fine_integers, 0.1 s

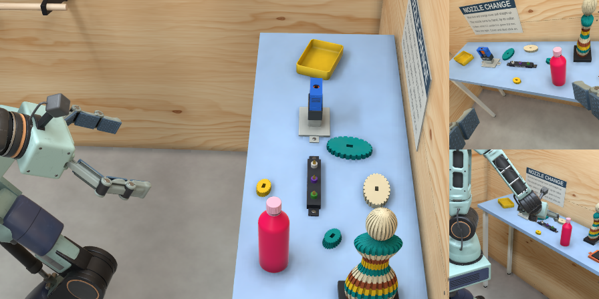R 405 20 957, 59 55 -58, 67 -75 -3, 138. Base. Camera 827 -663 1723, -26 67 -69, 95 32 -5
40477,2002,95705,-23625,-8794,-11956,13798,0,0,0

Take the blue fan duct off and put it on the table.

40534,2093,95657,-23646,-8799,-11935,13800,1572,2415,0
